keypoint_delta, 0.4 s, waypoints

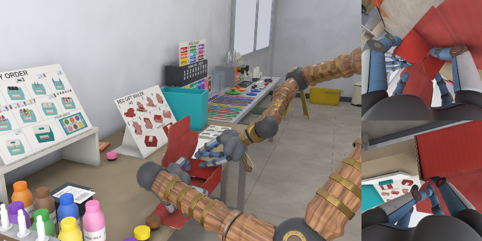R 103 535 1256, -74 58 33, -67 -69 -29, 0, tips 0 27 161, 31 9 189, -1 35 190, -32 4 190. L 6 564 1061, 31 54 78, -23 84 -49, 97, tips 0 44 179, 81 1 181, 0 -73 179, -69 0 179. Base. Camera 1377, 0 29 96, 100 0 0

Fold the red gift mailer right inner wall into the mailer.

R490503507521522492518526491t500501499i499495500m500497499r499500500 L500504498500503501500492503t500505501i494500500m500500499r514502498 B500500500
